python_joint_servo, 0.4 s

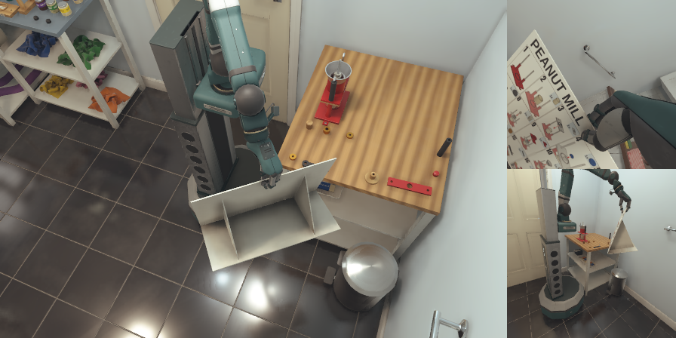R joints 54 3 109 29 -20, 368 -414 1189, -13 -17 -98, 79 -61 0, 0, tips 15 39 123, 23 54 125, 7 51 125. Torso joints 679. Base. Camera 576 -885 2125, -23 45 -86, 93 37 -6
arm.servo_j([0.936, 0.060, 1.908, 0.499, -0.346])
arm.gripper.move(0.000)
arm.move_thumb(0.015, 0.039, 0.123)
arm.move_index(0.023, 0.054, 0.125)
arm.move_middle(0.007, 0.051, 0.125)
torso.move(0.679)
base.move(0.000, 0.000, 0.000)

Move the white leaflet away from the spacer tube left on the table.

arm.servo_j([0.762, 0.045, 1.945, 0.481, -0.335])
arm.move_thumb(0.013, 0.056, 0.116)
arm.move_index(0.022, 0.048, 0.123)
arm.move_middle(0.005, 0.041, 0.120)
